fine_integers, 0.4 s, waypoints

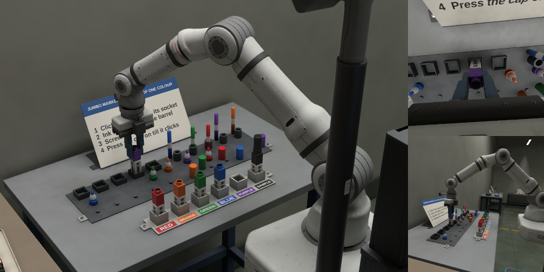R 640 250 81, 0 0 -100, 7 -100 0, 24. Base. Camera -820 907 1036, 74 -45 -49, -52 -85 -1
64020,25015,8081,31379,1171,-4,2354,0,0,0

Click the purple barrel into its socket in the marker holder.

63911,24894,10646,31429,1182,93,10,2,0,0
